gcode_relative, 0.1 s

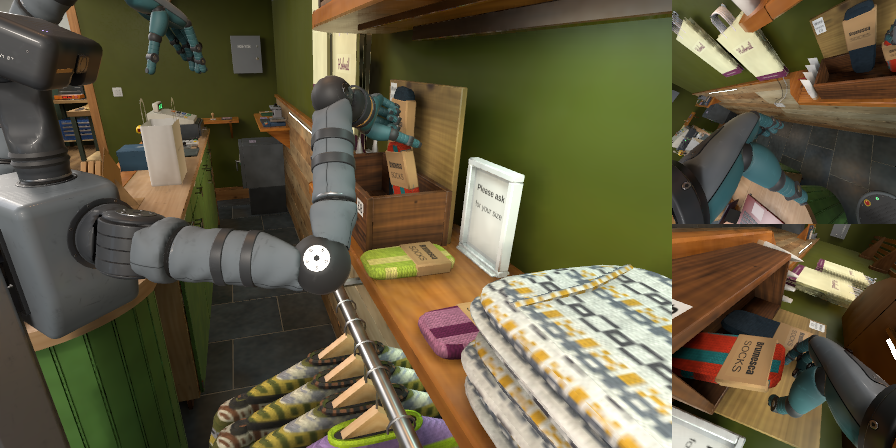R 507 -416 202, 65 -65 -41, 71 71 0, 34, tips 14 13 124, 15 81 125, 6 43 75, -10 40 66, -21 39 60. L 324 -8 337, 0 0 -100, -100 0 0, 96, tips 15 12 123, 21 -106 124, 4 -106 125, -13 -107 122, -28 -104 102. Camera -223 -701 348, 79 48 -38, 52 -85 -1

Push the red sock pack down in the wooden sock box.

T1 G91 G1 X1.0 Y-3.8 Z-0.8 A0.0 B0.0 C0.0 S29.1
T1 M100 (thumb) 0.4 1.8 0.0
T1 M100 (index) 0.0 -1.4 0.0
